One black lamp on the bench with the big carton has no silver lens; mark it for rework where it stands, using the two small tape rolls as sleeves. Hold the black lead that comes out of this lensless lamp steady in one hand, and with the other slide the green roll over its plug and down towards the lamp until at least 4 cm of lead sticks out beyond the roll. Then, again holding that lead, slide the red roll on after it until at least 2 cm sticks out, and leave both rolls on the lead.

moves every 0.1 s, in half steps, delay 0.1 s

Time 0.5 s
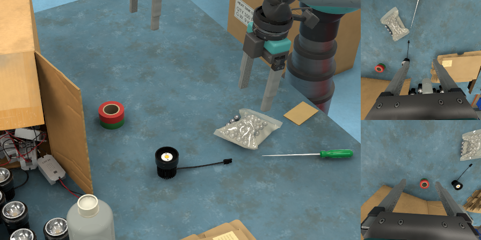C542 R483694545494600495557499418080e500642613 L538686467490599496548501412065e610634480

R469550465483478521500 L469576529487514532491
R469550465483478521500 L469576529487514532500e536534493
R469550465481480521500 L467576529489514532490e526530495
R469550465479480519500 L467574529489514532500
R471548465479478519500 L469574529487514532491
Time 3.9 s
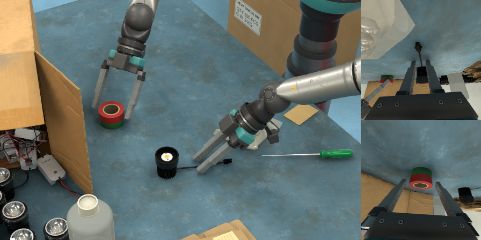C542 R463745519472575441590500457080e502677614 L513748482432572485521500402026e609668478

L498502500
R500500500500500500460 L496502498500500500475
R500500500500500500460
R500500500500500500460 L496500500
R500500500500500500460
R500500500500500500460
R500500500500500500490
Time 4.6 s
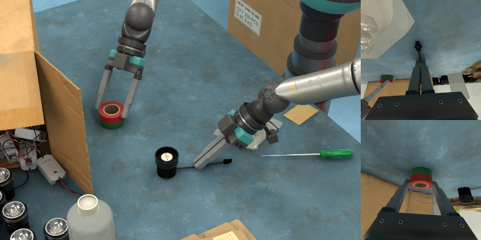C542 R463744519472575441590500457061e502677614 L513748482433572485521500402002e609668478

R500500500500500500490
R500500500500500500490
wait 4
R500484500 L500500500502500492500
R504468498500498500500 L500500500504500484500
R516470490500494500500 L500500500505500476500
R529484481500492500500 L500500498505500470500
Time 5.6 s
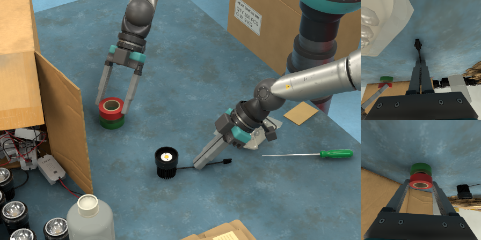C542 R463740519472575440591500458060e501675615 L512748482438578487521500402002e606666478

R549494470500486500500 L500498496507500466500e448464510
R567498460500482500500 L500498498507498466500
R575500456500480500500 L500498502507500468500e458492513
R569502458500480500500 L500498502507500466500
R553508468500484500500 L500498502509500466500
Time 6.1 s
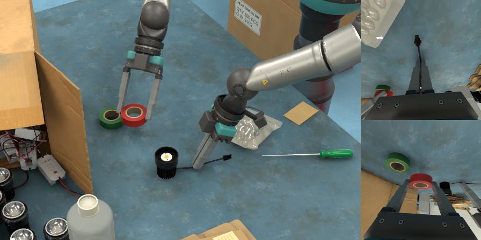C542 R479739510481575437596500472060e502675612 L512748481464593492521499402002e593658481

R535516479500490500500 L498498502509500468500
R520532489 L500498502507500468500
R508542496500498498500 L500498500507500468500
R500540500 L498498500505500474500
R498530500 L498500502503500482500
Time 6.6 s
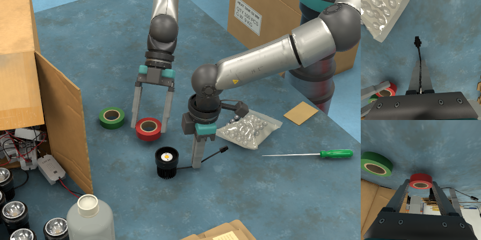C542 R486745506486576436598500478060e504678607 L512747481492600498521500402002e578660488

R500514500500500502500 L500500500502500490500
hold
R500500502500500500490
R500502502500500500490
R500502500500500500490 L500500500
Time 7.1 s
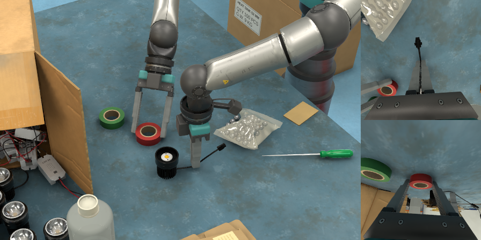C542 R486749506486575436598500478059e505680606 L512747481501600500521500402002e573662492

hold
hold
hold
hold
hold
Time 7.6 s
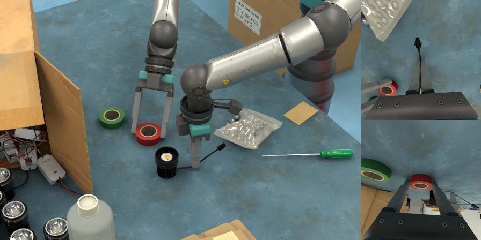C542 R486749506486575436598500478059e505680606 L512747481501600500521500402002e573662492

R500498500500500500517
hold
R500500500
hold
R500486502
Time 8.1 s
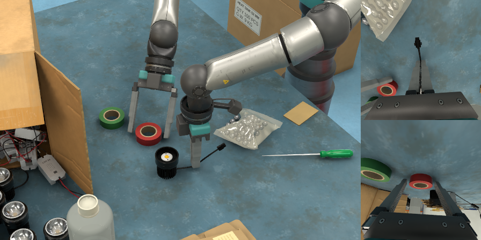C542 R486749506486575436598500478076e505680606 L512747481501600500521500402002e573662492

R502460508
R498444512
R490444516500502500500
R479458521500506500500
R463476527500512500500
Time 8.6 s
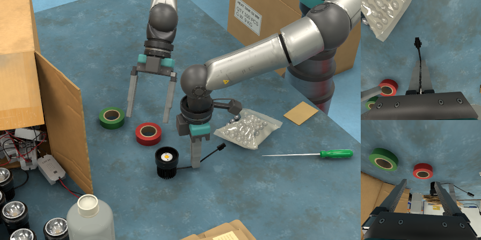C542 R484738509485575436597500477076e502675611 L512747481501600500521500402002e573662492

R441488538500518500503
R423494546500522500500
R423496546500522500500
R437498538500518498500
R459498525500512500500
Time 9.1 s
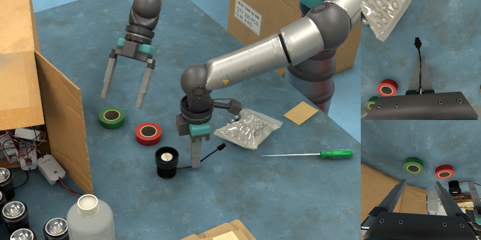C542 R468735519474575440592500461079e500673618 L512747481501600500521500402002e573662492

R482500513
R496500502
hold
hold
R498522496
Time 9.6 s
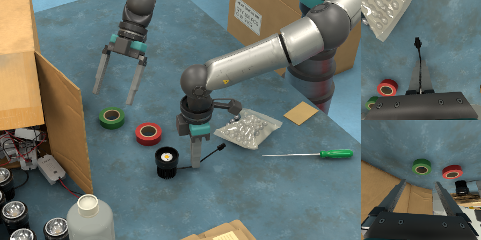C542 R464735522472575441590500457079e500672619 L512747481501600500521500402002e573662492

R498544492
R498552492
R496544494
R498538496
R498532496
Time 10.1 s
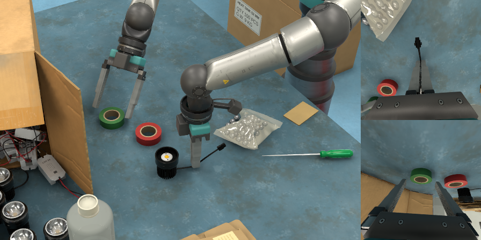C542 R463746520472575441590500457079e502677615 L512747481501600500521500402002e573662492

R498518496
hold
hold
R502500500500500500460
R500500500500500500460
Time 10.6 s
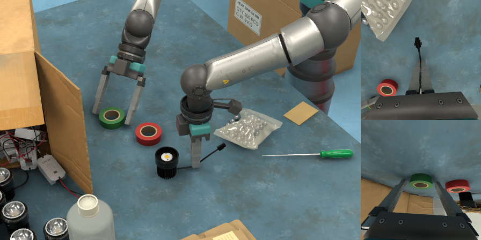C542 R463749520472575441590500457079e503679614 L512747481501600500521500402002e573662492

R500500500500500500460
R500500500500500500460
R500500500500500500460
R500500500500500500490
R500500500500500500490
R500500500500500500490
hold
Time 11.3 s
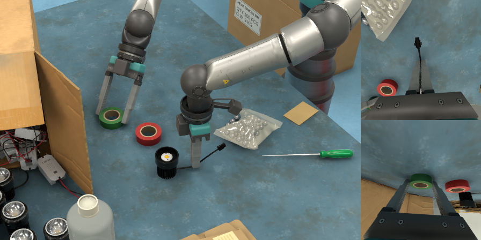C542 R463749520472575441590500457060e503679614 L512747481501600500521500402002e573662492

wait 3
R500472500
R502444500
R508432498500498502500
R518442495500496504500
R532456491500492508500
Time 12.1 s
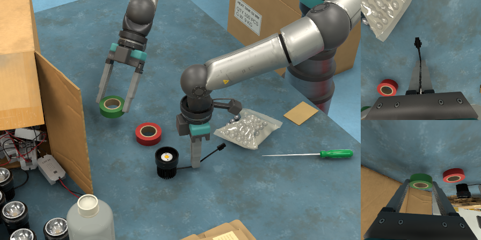C542 R464738519472575440591501458060e501675616 L512747481501600500521500402002e573662492

R548472485502486512500
R567482480502480516500
R583486475503476520500
R593486473503474524500
R595488471503472524500
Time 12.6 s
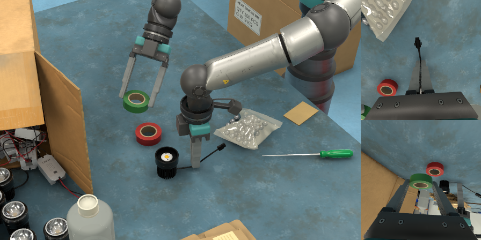C542 R481731514471572437595516474060e500672618 L512747481501600500521500402002e573662492

R595488471503472524500
R595488471503472524500
R595488471505472524500
R595488471505474524500
R593486471503474524500
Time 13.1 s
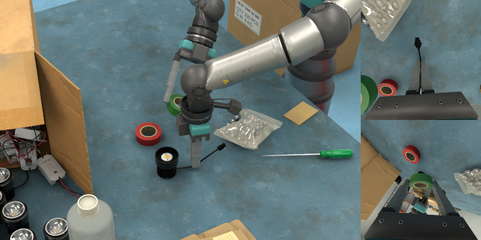C542 R507728507472567432592538500060e501673611 L512747481501600500521500402002e573662492

R589488471503474522500
R577492470503478518500
R561496466502484514500
R545506453500490510500
R532512439500494506500
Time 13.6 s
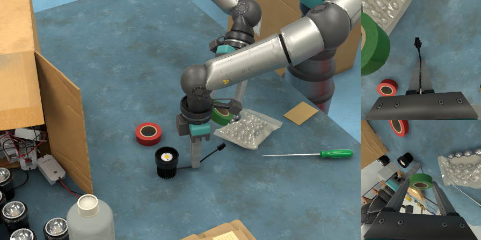C542 R526726499474564428583552517060e506673598 L512747481501600500521500402002e573662492

R522516439
R514512450e529496455
R507506472e517492473
R502502490
hold
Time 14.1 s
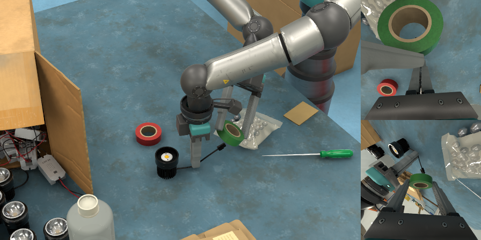C542 R532729485474564427582555519060e513673585 L512747481501600500521500402002e573661492

hold
hold
R494512498
R488524494
R484528492
